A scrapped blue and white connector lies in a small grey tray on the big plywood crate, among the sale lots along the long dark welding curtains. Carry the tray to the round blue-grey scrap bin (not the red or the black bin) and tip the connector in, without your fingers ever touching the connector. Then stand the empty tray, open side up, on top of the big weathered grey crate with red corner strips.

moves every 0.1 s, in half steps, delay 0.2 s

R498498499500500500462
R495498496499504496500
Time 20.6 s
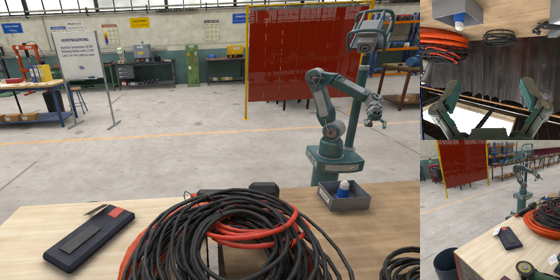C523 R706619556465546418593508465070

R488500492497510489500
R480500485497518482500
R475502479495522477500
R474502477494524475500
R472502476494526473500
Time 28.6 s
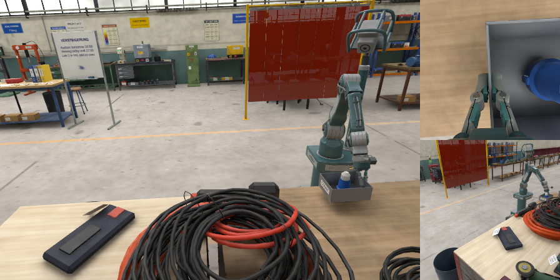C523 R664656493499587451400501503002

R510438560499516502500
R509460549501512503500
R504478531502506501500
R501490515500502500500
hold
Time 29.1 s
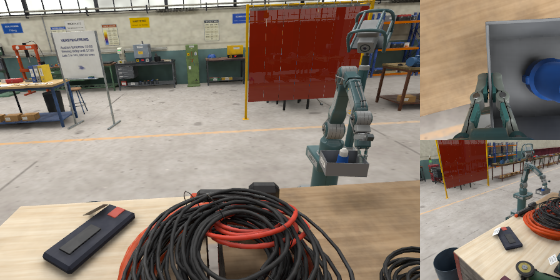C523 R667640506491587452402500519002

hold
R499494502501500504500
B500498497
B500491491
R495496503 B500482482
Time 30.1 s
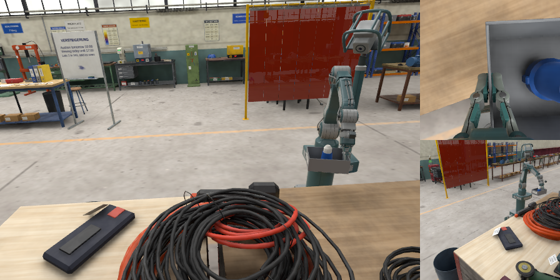C523 R641640511486587453404500529002

B496441437
B495437433
B495434430
B495432428
B495432427
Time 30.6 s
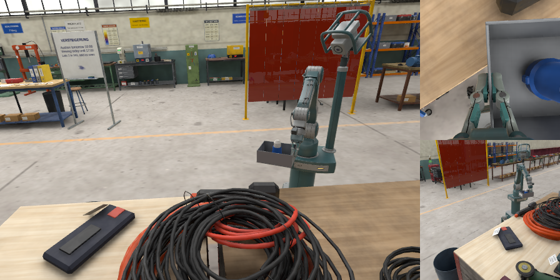C523 R582640531475587458414500550002

B495432428
B495433430
B495436432
B496440436
B497445441
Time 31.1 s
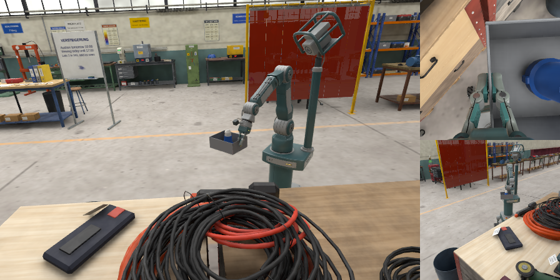C523 R521640572465587466431500572002

B497450447
B498457454
B498464462
B499472470
B499480479
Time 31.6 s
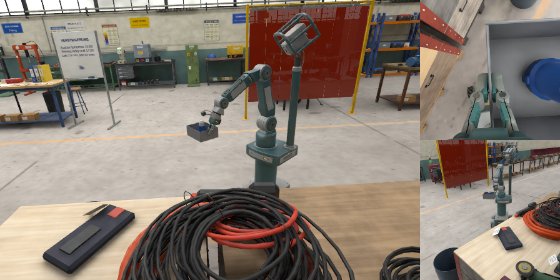C523 R484640612459587474447500585002

B500489488
B501497496
B505501498
B511502496
B518503492
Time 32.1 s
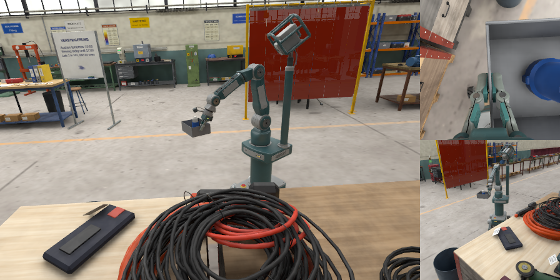C523 R476640624457587476452500588002

B525503488
B531503485
B536504483
B541506481
B547507478
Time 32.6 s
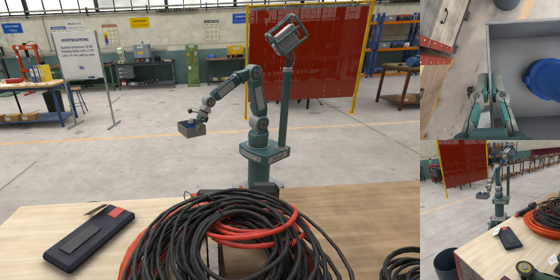C523 R465640619456587478456500590002

B552507475
B556508473
B559508471
B562508470
B565508469
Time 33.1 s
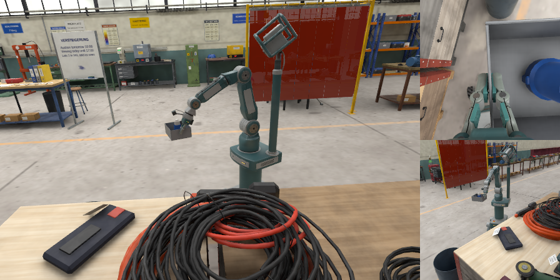C523 R436640611454587483465500594002

B568509467
B570509466
B571509466
B571509466
B571509466
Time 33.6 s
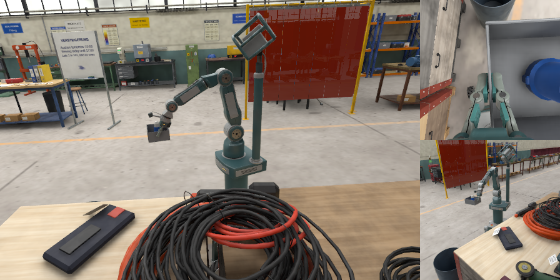C523 R404640605452587488476500597002

B570509466
B569509467
B567508468
B565508469
B562508470
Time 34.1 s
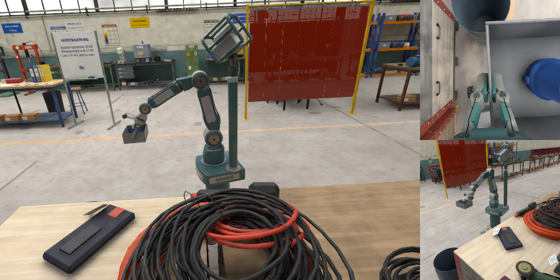C523 R366640603451587495489500599002

B558508472
B554507474
B549507476
B544506478
B539505481
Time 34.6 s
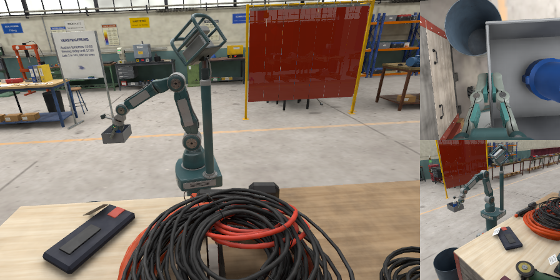C523 R334640605451587500500500600002

B534505484
B528504487
B521503490
B515502492
B509502495
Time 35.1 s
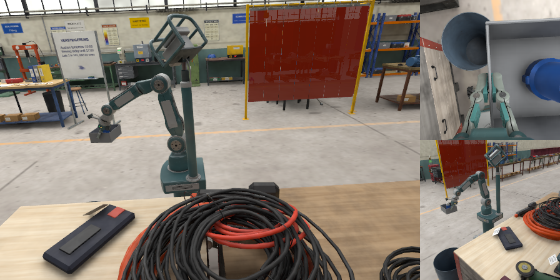C523 R316640608451587503506500600002

hold
hold
hold
hold
hold
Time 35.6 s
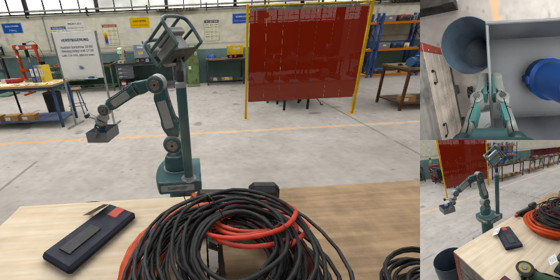C523 R313640609451587504507500600002

R493508483502496501500
R478522463502492501500
R468538445500488500500
R461546434498484499500
R456554429496484501500
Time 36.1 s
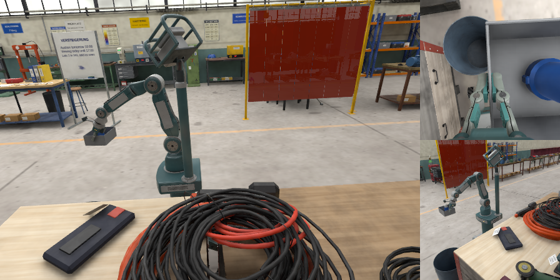C523 R308645602451587501502500600002

R454558428492486499500
R454562430492486499500
R455564432492486499500
R458568436492488499500
R461572441492490499500
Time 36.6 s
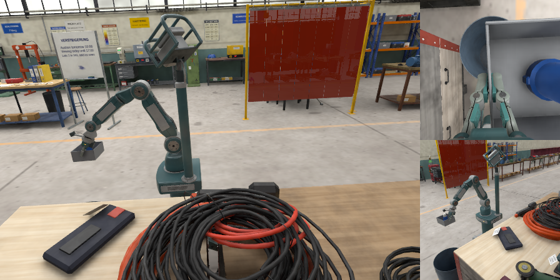C523 R295663582453587487488508599003

R461578445491492501500
R464580450490492499500
R468578458486494497500
R471576467480496496500
R475574475474496496500
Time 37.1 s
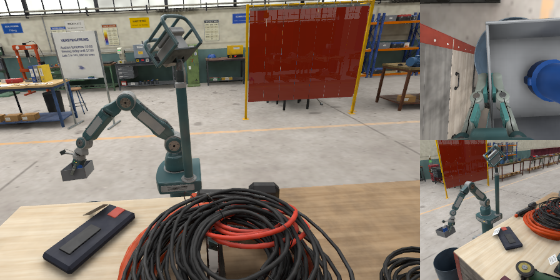C523 R284686566456586473480519596003

R477572482468496494500
R480574491466498493500
R482576498465500492500
R485570506465500492500
R490560511465502492500
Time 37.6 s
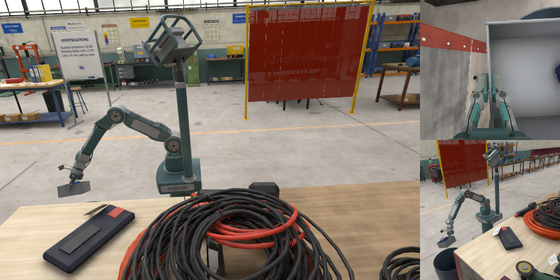C523 R278708561463576447480549585003

R492544518465502492500
R494528523465502492500
R496508526466504493500
R496496524466504493500
R496488526464502494500
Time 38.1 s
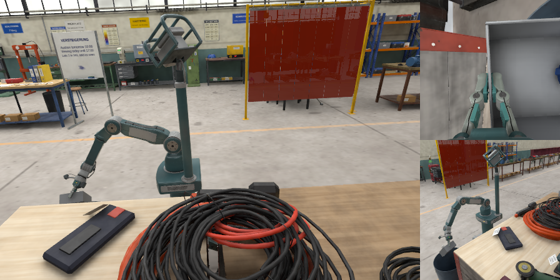C523 R275719565467557424486576563003

R496486526464502494500
R496486526465502492500
R495488528465502492500
R495492528465502492500
R496494526464502494500
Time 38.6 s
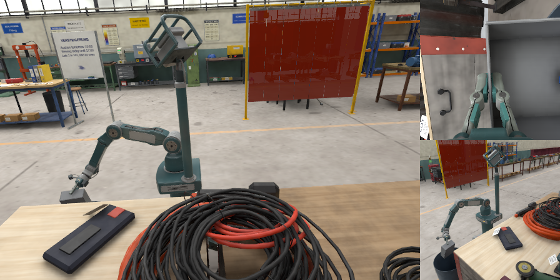C523 R273717572468530410494594533002

R498494527464502494500
R497496528465504492500
R498498527465504492500
R498500527464502494500
R498502525464502494500
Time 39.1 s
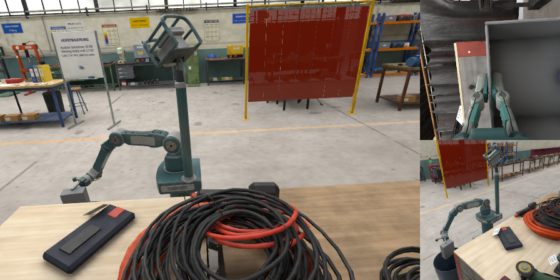C523 R272717579467500406501600499002

R498504525462502494500
R498506525462504494500
R498508525462504494500
R497508522464502494500
R498510520466502495500
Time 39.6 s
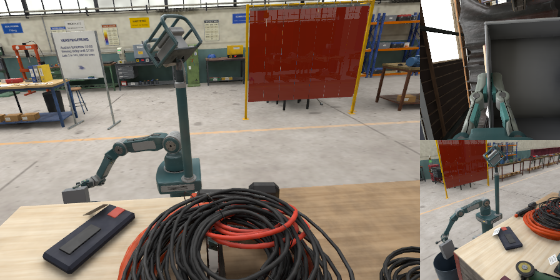C523 R271719586464469412506593465002

R501508515473502498500
R503506509482502498500
R501500504490502499500
hold
R502496501498500499500
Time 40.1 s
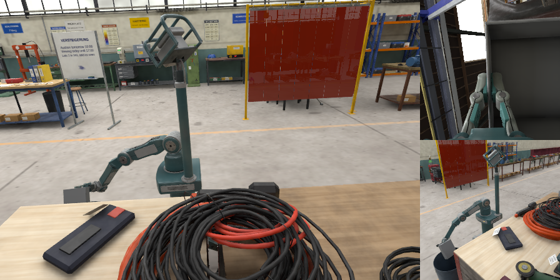C523 R270722590462452421508584446002

R502496501
R502496501498500499500
hold
hold
hold
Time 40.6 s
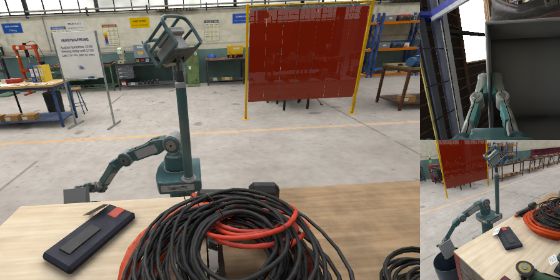C523 R270722590462452421508583445002

hold
hold
hold
hold
hold
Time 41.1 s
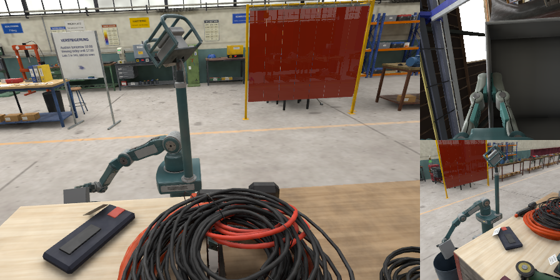C523 R270722590462452421508583445002

R501470490506498502500
R503442478516496503500
R505418466528492505500
R509406459534488507500
R511398453533486509500
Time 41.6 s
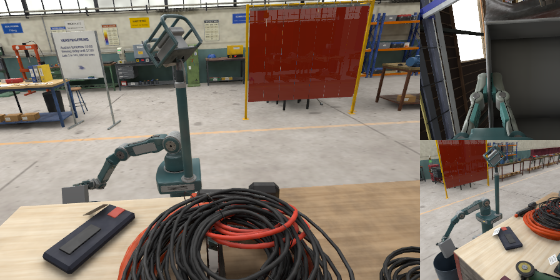C523 R271709585466464413508591459002

R511400447533484509500
R513406443535484509500
R514410444534484511500
R517412442532484513500
R518416441532482513500
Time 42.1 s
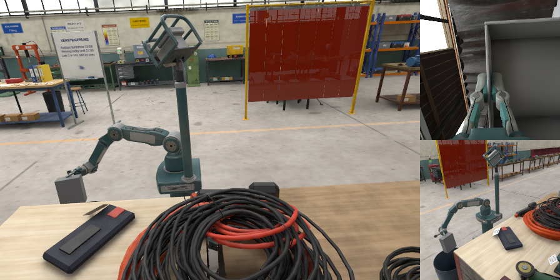C523 R274687571480489403504599488002

R520420439532482513500
R522422440529482514500
R525426439528482516500
R526428439528482516500
R529430438528482516500
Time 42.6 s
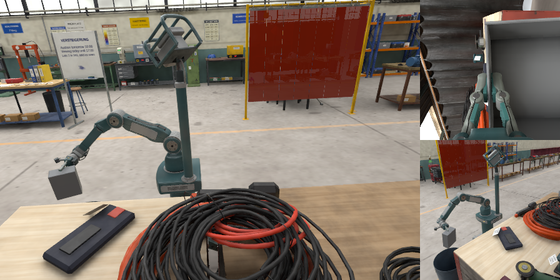C523 R279666554496517401491598517002

R529434438528482518500
R531436439527482520500
R531438439527482520500
R533440437527484521500
R536442436526484523500
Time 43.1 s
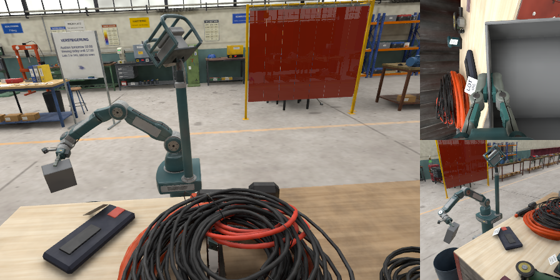C523 R287649537507543410470587539002

R538446437526484523500
R536448436526484523500
R536450436523484525500
R538454437523484527500
R540458435523486527500
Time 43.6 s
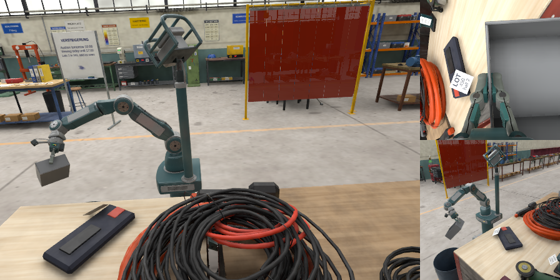C523 R297636518508566425445566552002

R539460433522486528500
R537466432522486528500
R538470430520486528500
R538474428520488530500
R538482428519488532500
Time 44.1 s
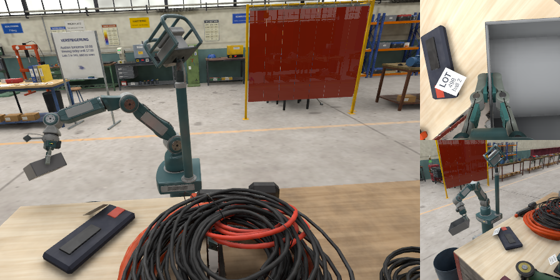C523 R308626497496582443423534553002

R540490423517486531500
R540500418518486529500
R540514412515486526500
R540530410510486520500
R536552417506486513500
